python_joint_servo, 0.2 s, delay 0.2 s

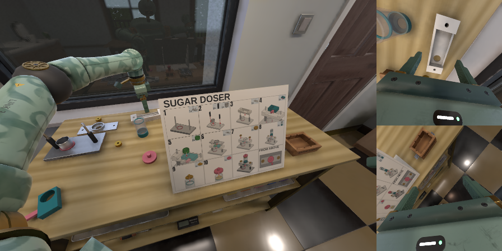R joints 106 76 -63 133 123 -117 -81, 470 -326 216, 49 -3 -87, -9 -100 -1, 110. L joints 117 45 -113 53 137 -100 -9, 640 442 84, 1 -2 -100, 71 71 0, 83. Torso joints 199. Base. Camera 209 31 438, 69 28 -67, 37 -93 0
right.servo_j([1.851, 1.332, -1.102, 2.323, 2.148, -2.047, -1.413])
right.gripper.move(0.110)
left.servo_j([2.044, 0.791, -1.966, 0.928, 2.393, -1.748, -0.152])
left.gripper.move(0.083)
torso.move(0.199)
base.move(0.000, 0.000, 0.000)

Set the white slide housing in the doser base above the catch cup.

right.servo_j([1.851, 1.331, -1.103, 2.323, 2.148, -2.047, -1.412])
left.servo_j([2.028, 0.798, -1.960, 0.940, 2.369, -1.716, -0.166])
